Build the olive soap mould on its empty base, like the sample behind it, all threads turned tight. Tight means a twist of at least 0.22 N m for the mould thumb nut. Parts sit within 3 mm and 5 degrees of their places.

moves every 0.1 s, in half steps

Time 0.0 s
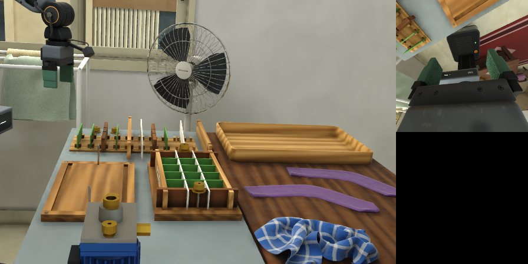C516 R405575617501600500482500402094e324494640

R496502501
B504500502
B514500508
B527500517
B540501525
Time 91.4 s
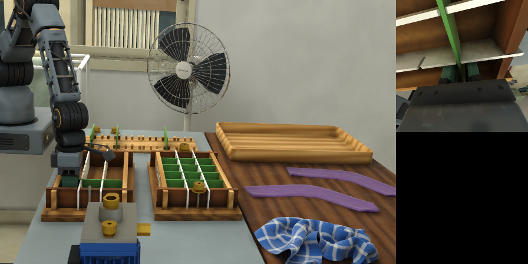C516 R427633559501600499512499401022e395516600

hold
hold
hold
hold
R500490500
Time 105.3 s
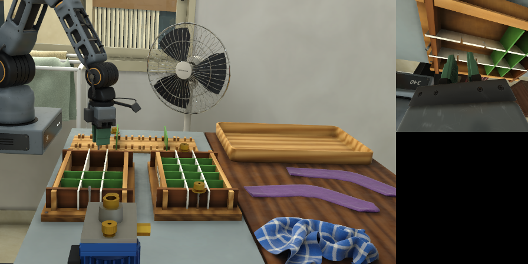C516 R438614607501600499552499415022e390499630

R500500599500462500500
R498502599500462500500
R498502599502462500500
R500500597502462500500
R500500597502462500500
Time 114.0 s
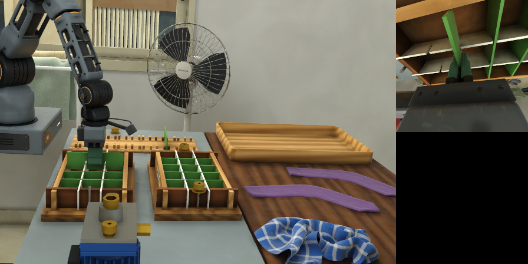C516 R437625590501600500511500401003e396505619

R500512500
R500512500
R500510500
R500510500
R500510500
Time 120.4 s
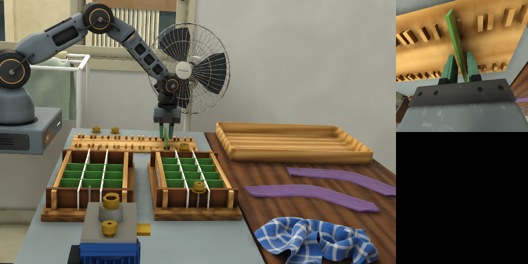C516 R481635696500600500599500512022e422529672

R500510498
hold
hold
hold
hold
hold
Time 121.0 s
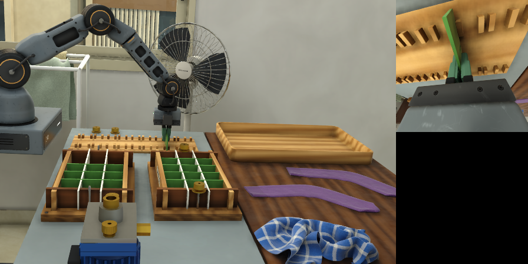C516 R481636696500600500599499512003e422530672

R500488500
R500474500
R500450500
R498430500500502500500
R495412495500504500500
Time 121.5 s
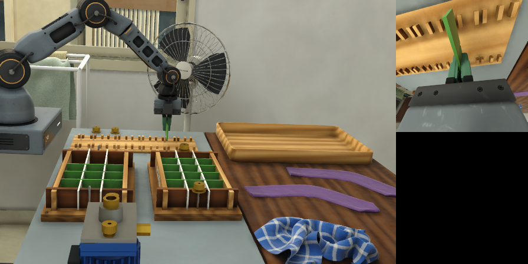C516 R481624696501600500599499511003e419524670

R492408487502506500500
R485424465502516500500
R473448446500526500500
R465474432500532500500
R464492428502536500500
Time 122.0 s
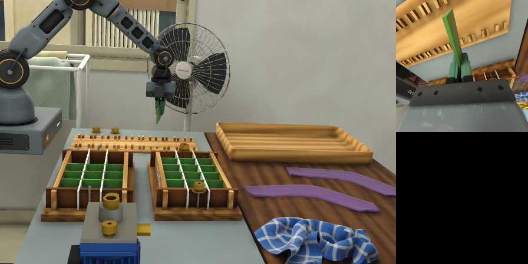C516 R475609685501600501600499493003e409511662

R464500426502538502500
R462502424500538502500
R462502424500536500500
R462500424500536500500
R462500424500538500500
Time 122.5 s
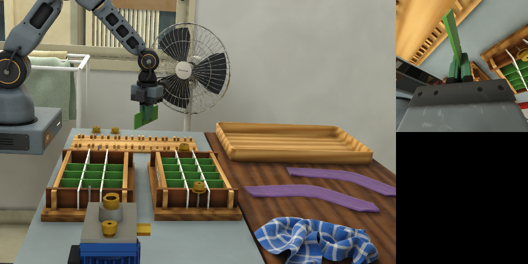C516 R464609662502600502590500456003e401504653

R462500424500538500500
R462500424500538500500
R462500426500536500500
R462500426500536500500
R462500424500538500500
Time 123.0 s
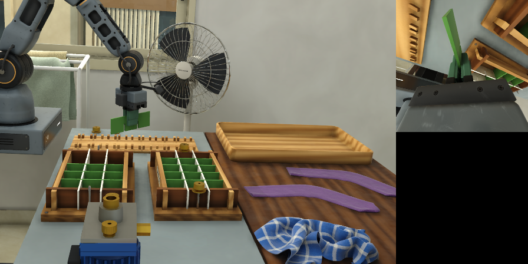C516 R455609644503600502571500430003e394499645

R464500424500538498500
R462500426500536498500
R462500424500536500500
R462500424500536500500
R462500424500538500500
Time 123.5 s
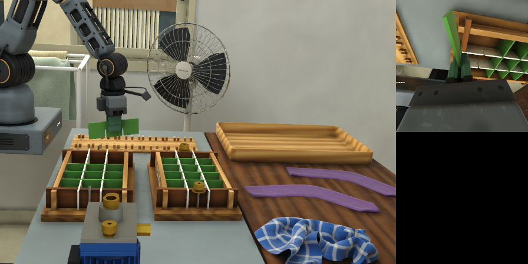C516 R444609621505600502539500408003e387497638

R462502426500536500500
R468506429500534500500
R471512437500530500500
R478528456498522500500
R488542474498514500500
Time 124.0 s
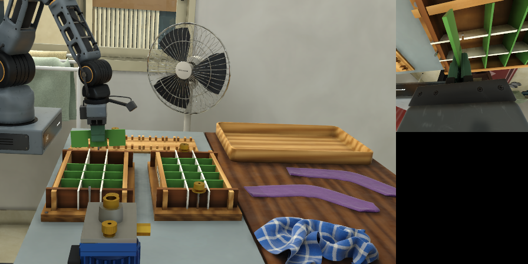C516 R436614605506600501513500401003e386497631

R496538487
R499524496
R500510500
hold
hold
hold
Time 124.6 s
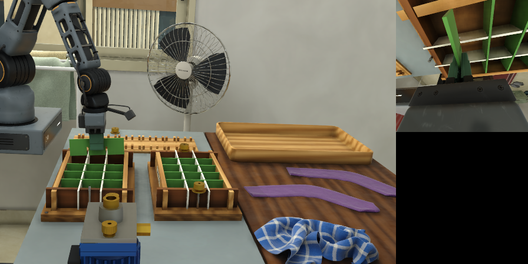C516 R436618604506600500512500401003e390499629

hold
R500502502
R500504502
R500506502
R500508500
R498508500
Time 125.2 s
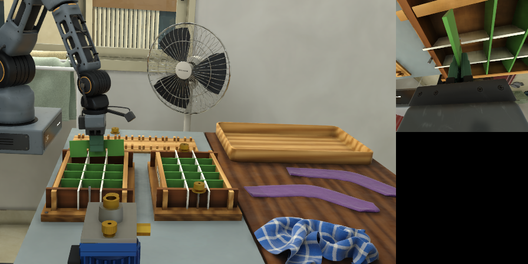C516 R435620605506600500512500401003e391500628

R496506499
R496506499
R498508500500500502500
R500510500499500506500
R502510500499502506500
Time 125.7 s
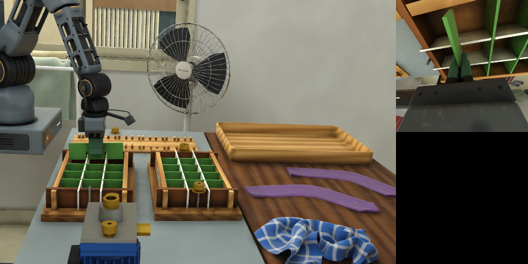C516 R435622605503600500512500401003e392501627

R504510501499500506500
R502510500
R502510500500500502500
R500510500
R500512500
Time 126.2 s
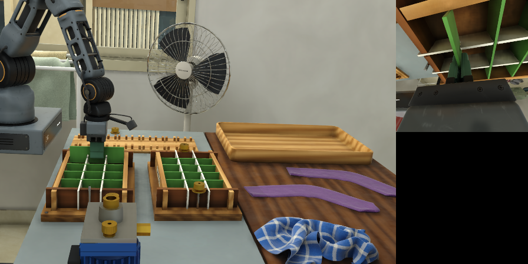C516 R435625605501600500512500401003e396503626

R500510500
R500510500
R500510500
R500510500
R500510500
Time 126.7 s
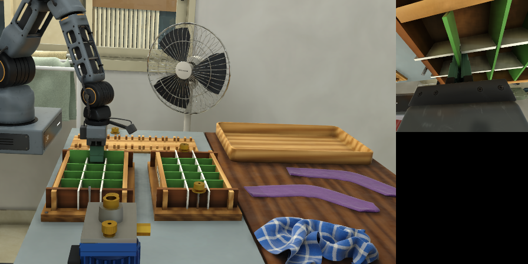C516 R435628605501600500512500401003e398504625

R500510500
R500510500
R500512500
R500512500
R500510500
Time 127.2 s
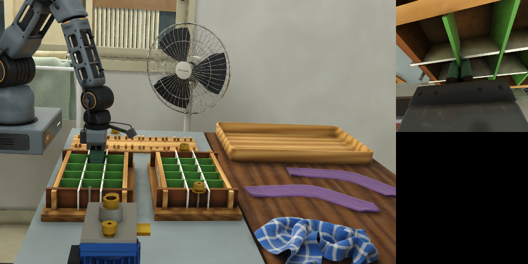C516 R435631605501600500512500401003e400506624

R500510500
R500510500
R500510500500500500519
hold
R500502500
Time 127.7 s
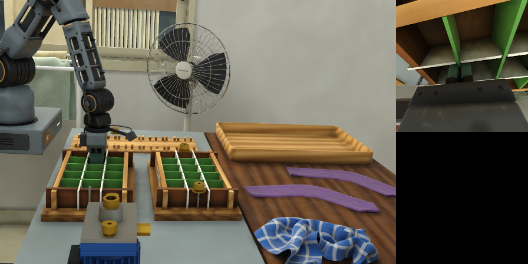C516 R435633605501600500512500401003e401507623

hold
hold
hold
hold
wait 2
R500488500
